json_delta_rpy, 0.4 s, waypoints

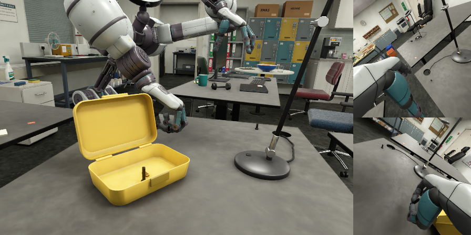R 583 -484 45, 0 0 -100, 100 5 0, 0, tips 24 43 133, 28 71 136, 9 55 84. L 687 -103 320, 0 0 -100, -100 0 0, 119, tips 22 14 152, 30 -130 154, 6 -130 154. Camera 903 -1134 321, -39 87 -29, 91 42 3

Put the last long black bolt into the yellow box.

{"right": {"position": {"x": 45.8, "y": -30.7, "z": 70.9}, "rotation": {"roll": -0.2, "pitch": 0.2, "yaw": 15.5}, "thumb": {"thumb_x": 0.3, "thumb_y": 3.5, "thumb_z": -1.1}, "index": {"index_x": 0.4, "index_y": -2.8, "index_z": -1.2}, "middle": {"middle_x": 0.0, "middle_y": 0.1, "middle_z": -0.9}}, "left": {"position": {"x": -0.4, "y": -0.2, "z": 0.1}}}
